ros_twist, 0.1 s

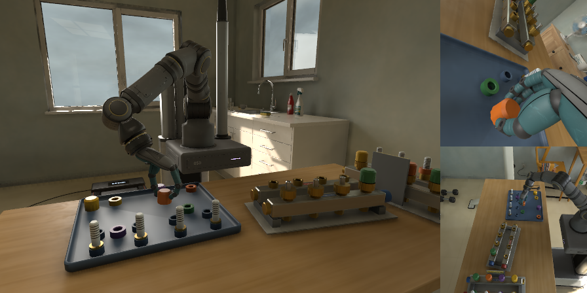R 458 -219 65, 0 0 -100, 63 78 0, 27, tips 13 19 104, 20 58 105, 5 60 105. Base. Camera 1050 -328 307, -90 39 -21, 39 92 0

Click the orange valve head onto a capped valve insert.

twist: {linear: {x: 0.000, y: 0.000, z: 0.000}, angular: {x: 0.00, y: 0.00, z: 0.00}}
gripper: {position: 0.012}
thumb: {thumb_x: -0.005, thumb_y: 0.012, thumb_z: 0.005}
index: {index_x: 0.000, index_y: 0.000, index_z: 0.000}
middle: {middle_x: 0.000, middle_y: 0.000, middle_z: 0.000}
cmd_vel: {linear: {x: 0.000, y: 0.000}, angular: {z: 0.00}}
